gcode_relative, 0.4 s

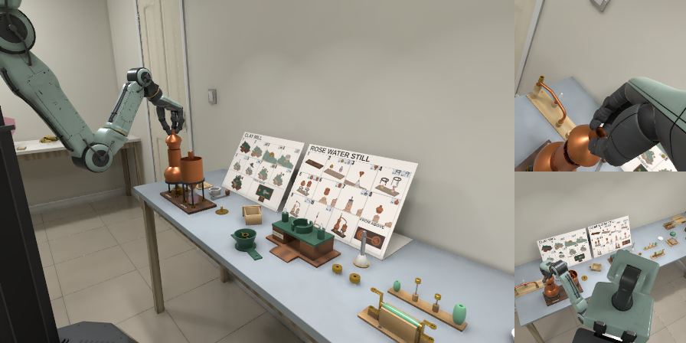R 320 492 307, 5 9 -100, 50 86 10, 11, tips 19 41 148, 31 71 150, 7 72 149, -13 52 67. Base. Camera 809 -779 486, -9 96 -27, 100 9 -1

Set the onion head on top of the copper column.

G91 G1 X0.1 Y-0.3 Z-8.7 A0.2 B0.0 C0.0 S0.0
